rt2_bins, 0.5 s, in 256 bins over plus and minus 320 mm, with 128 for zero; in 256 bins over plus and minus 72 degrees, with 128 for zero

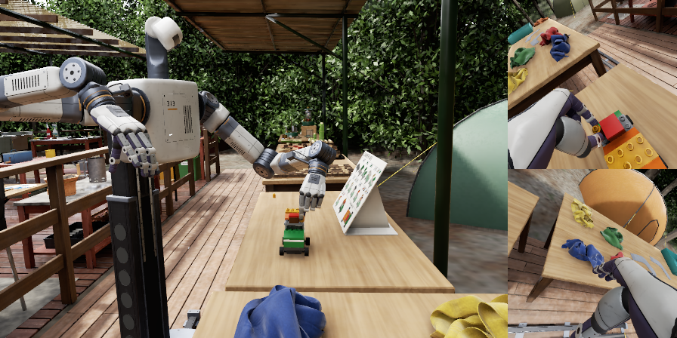R 359 -451 356, 0 0 -100, 100 0 0, 96, tips 15 -12 123, 21 106 124, 4 106 125, -13 107 122, -28 104 102. L 523 95 129, -20 -6 -98, -22 98 -1, 5, tips 15 -31 124, 16 -57 126, 7 -45 64, -10 -43 57, -22 -41 52. Base. Camera 967 -1036 468, -47 87 -15, 88 47 -4

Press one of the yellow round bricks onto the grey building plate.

0 128 128 128 128 128 128 0 128 128 128 128 128 128 128 128 128 128 128 128 128 128 128 127 128 129 128 128 128 255 128 128 128 128 128 128 128 128 128 128 128 128 128 128 128 128 128 128
